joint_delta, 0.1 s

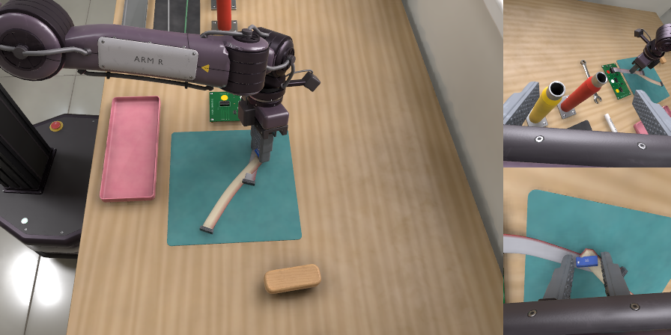R joints 60 4 -25 25 -48 -83 -146, 659 -217 24, -1 -31 -95, 40 -87 28, 31. L joints 6 55 11 123 -67 -8 -80, 517 226 266, 63 -54 -56, -37 -84 39, 110. Torso joints 745. Camera 633 -629 693, 1 48 -87, 100 4 3

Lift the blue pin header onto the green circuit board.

R500500500500500500500469
